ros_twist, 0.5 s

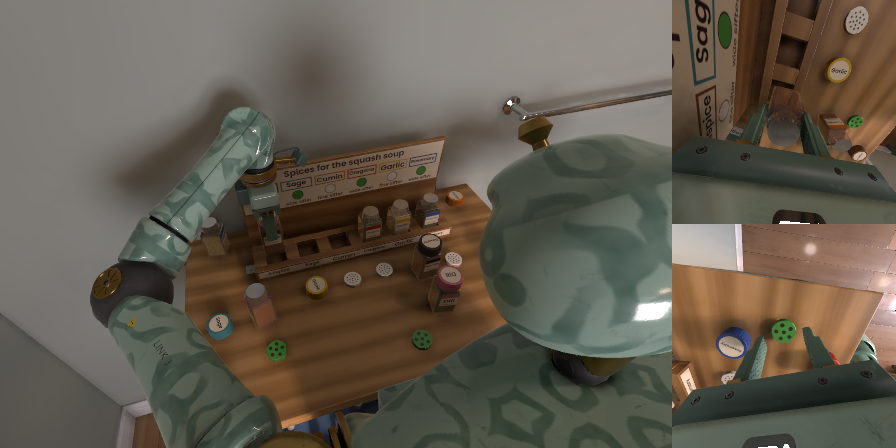R 385 -297 39, 0 0 -100, -94 -34 0, 51. L 579 208 128, -1 0 -100, -100 -3 1, 44. Base. Camera 60 209 609, 70 -19 -69, -28 -96 -2

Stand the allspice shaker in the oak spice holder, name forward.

right_twist: {linear: {x: 0.000, y: 0.000, z: 0.000}, angular: {x: 0.00, y: 0.00, z: 0.00}}
right_gripper: {position: 0.051}
left_twist: {linear: {x: 0.001, y: 0.001, z: -0.022}, angular: {x: 0.00, y: -0.01, z: -0.04}}
left_gripper: {position: 0.036}
cmd_vel: {linear: {x: 0.000, y: 0.000}, angular: {z: 0.000}}
